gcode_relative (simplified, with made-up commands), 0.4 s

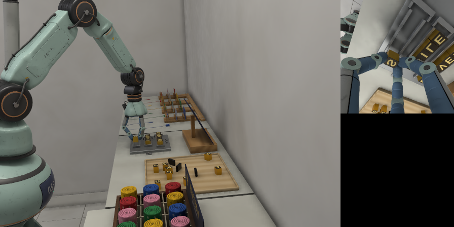R 359 311 859, 1 -5 -100, 100 3 0, 14, tips 0 -27 146, 7 6 146, -8 5 148. Base. Camera 403 -1138 1326, 6 96 -25, 99 -8 -6

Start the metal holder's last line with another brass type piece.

G91 G1 X0.6 Y0.0 Z-15.0 A0.0 B0.0 C0.0 S0.2
